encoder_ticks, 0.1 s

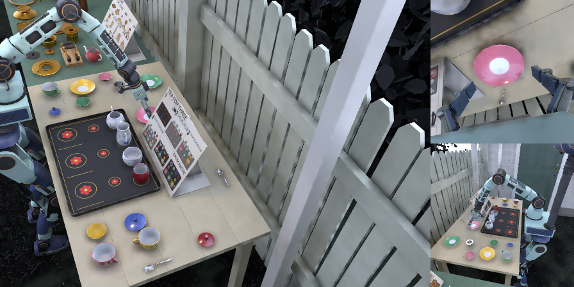R joints -9 56 -19 96 57 16 -45, 639 -58 50, 34 -4 -94, 13 99 0, 138. Torso joints 402. Base. Camera 126 -1606 1443, 36 61 -70, 90 -44 9
1941,2687,1827,3142,2695,2226,1536,138,402,0,0,2048

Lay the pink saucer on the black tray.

1950,2686,1838,3145,2698,2218,1525,138,402,0,0,2048
